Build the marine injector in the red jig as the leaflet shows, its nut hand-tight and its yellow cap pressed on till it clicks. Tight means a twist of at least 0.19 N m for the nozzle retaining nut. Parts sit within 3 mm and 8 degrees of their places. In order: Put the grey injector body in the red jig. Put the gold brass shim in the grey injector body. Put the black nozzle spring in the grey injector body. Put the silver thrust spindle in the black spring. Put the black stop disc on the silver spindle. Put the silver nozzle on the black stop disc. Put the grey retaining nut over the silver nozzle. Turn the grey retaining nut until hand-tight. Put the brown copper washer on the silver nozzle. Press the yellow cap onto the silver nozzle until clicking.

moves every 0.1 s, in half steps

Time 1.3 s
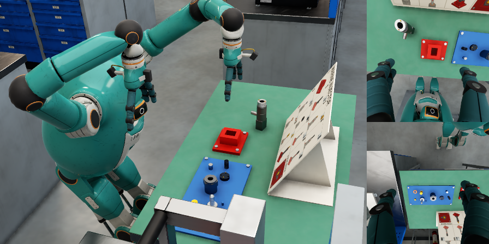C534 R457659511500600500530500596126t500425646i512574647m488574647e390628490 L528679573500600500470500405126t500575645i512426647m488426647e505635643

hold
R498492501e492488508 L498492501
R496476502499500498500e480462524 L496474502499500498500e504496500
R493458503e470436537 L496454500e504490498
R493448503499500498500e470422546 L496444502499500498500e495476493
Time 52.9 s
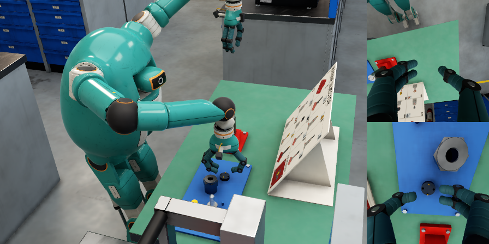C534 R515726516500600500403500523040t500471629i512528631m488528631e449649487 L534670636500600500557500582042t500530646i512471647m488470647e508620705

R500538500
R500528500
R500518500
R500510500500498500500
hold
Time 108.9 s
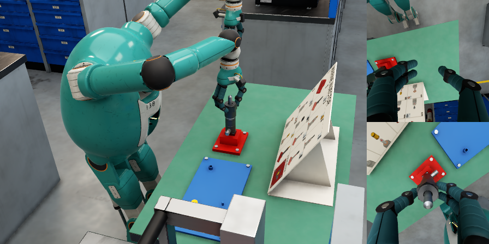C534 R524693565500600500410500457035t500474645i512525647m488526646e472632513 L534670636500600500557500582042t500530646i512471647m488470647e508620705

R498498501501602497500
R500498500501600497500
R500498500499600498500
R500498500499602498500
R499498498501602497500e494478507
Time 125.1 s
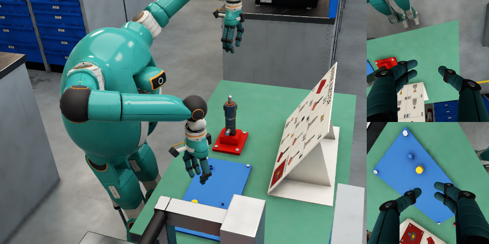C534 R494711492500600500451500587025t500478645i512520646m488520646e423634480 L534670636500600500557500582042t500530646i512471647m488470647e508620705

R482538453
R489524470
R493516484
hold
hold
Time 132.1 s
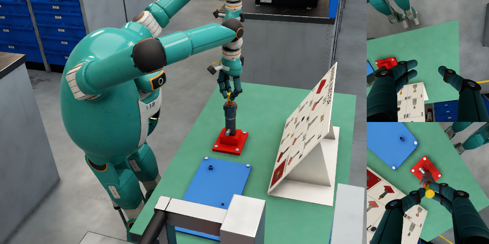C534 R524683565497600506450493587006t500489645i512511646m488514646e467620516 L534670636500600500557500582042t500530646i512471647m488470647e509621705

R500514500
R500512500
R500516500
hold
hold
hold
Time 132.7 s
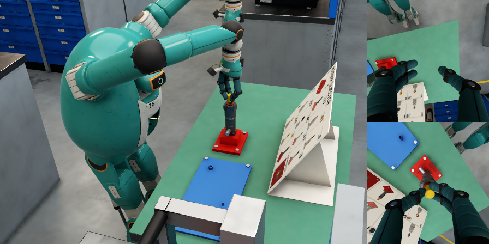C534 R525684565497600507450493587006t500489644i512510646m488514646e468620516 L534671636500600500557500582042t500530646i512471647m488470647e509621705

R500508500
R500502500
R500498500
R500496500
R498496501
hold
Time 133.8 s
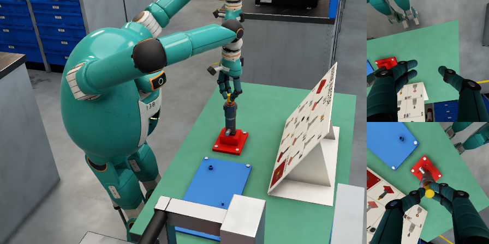C534 R524683565497600506450493587008t500487645i512511646m488514647e467620516 L534670636500600500557500582042t500530646i512471647m488470647e509621705

Rt500498500i500503500m500503500
Rt500497499i500504499m500503499
Rt500495499i500506499m500505499
Rt500495500i500507500m500505500
Ri500505500m500502500
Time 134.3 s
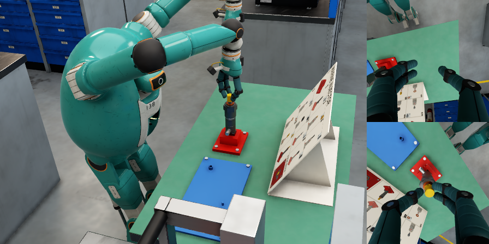C534 R524683565497600506450493587019t500482645i512517646m488520646e467620516 L534670636500600500557500582042t500530646i512471647m488470647e509621705

Ri500502501
Rt500499500
Rt500499500
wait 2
R500490500
R500478500
R496466495
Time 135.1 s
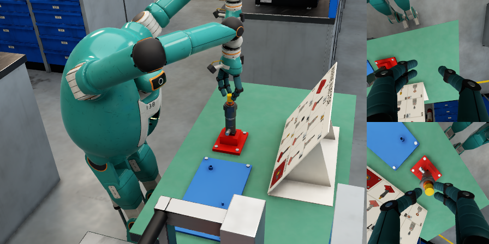C534 R524681565497600506450493587023t500480645i512519647m488520646e467619516 L534670636500600500557500582042t500530646i512471647m488470647e509621705

R488462488
R474462470499500498500
R456466450497500499500
R441468430497502499500
R432472421496500500500e421484441
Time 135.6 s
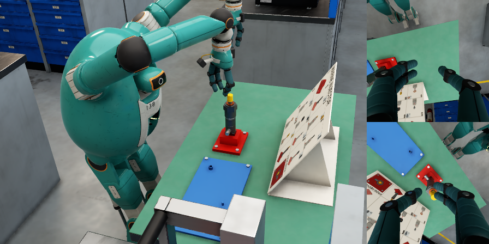C534 R515671554498600505451495587023t500480645i512519647m488520646e456615507 L534670636500600500557500582042t500530646i512471647m488470647e509621705

R426478417495500498500
R427480419495500498500
R435488426496500500500
R446490436496500502500
R456494450
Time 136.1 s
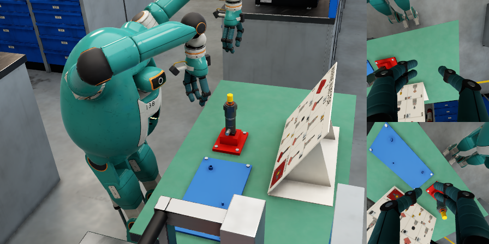C534 R496666533500600501450500587023t500480645i512519647m488520646e434615493 L534670636500600500557500582042t500530646i512471647m488470647e508620705

R468496462
R478498475
R490500487
R496500495
R499500498
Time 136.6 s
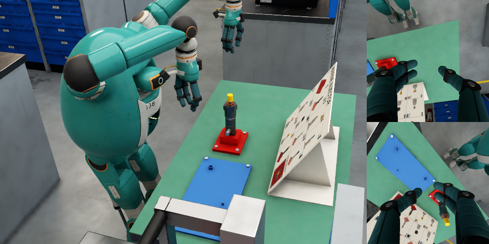C534 R491666527500600500450500587023t500480645i512519647m488520646e427617490 L534670636500600500557500582042t500530646i512471647m488470647e508620705

hold
hold
hold
hold
hold
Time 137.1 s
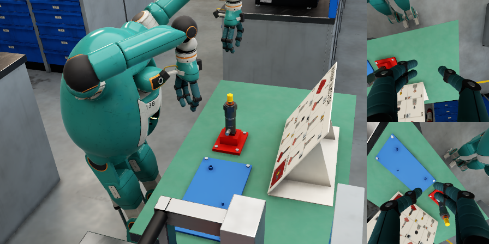C534 R491666527500600500450500587023t500480645i512519647m488520646e427617490 L534670636500600500557500582042t500530646i512471647m488470647e508620705

hold
hold
hold
hold
hold
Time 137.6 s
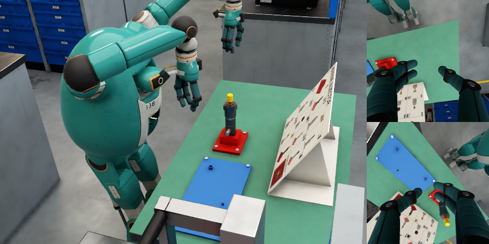C534 R491666527500600500450500587023t500480645i512519647m488520646e427617490 L534670636500600500557500582042t500530646i512471647m488470647e508620705

done
